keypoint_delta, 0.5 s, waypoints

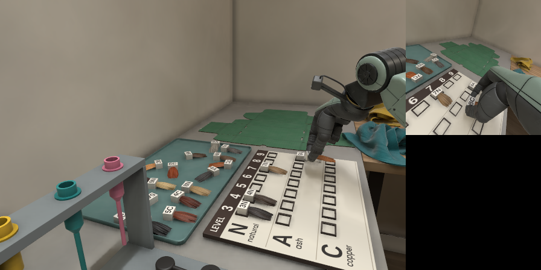R 267 274 659, -30 95 6, 22 0 97, 11, tips 19 35 148, 21 76 150, 8 54 75, -14 51 67. Base. Camera 1149, -1 32 95, 100 3 0

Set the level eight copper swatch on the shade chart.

R557518505504500525506500500t501515496i502487496m500500500r500500500
